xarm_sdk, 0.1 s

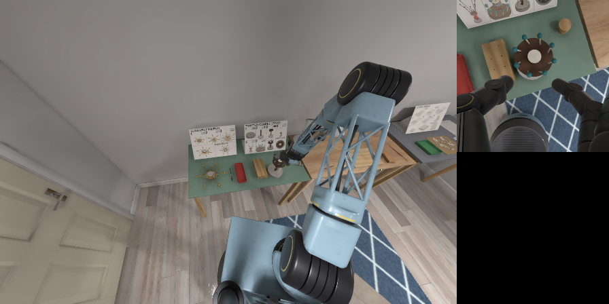R 714 -69 1090, 45 -3 -89, -1 -100 3, 60, tips 0 -42 176, 30 122 159, 0 40 178, -30 125 157. Base. Camera 13 218 2010, 60 11 -79, 18 -98 0
arm.set_servo_cartesian([714.3, -68.6, 1089.9, 178.3, -27.0, 0.2])
arm.set_gripper_position(332)
arm.move_thumb(0.0, -42.5, 175.9)
arm.move_index(30.3, 122.4, 159.1)
arm.move_middle(0.0, 40.4, 178.0)
arm.move_ring(-30.3, 124.7, 156.9)
base.move(0.0, 0.0, 0.0)

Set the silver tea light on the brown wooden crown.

finish()
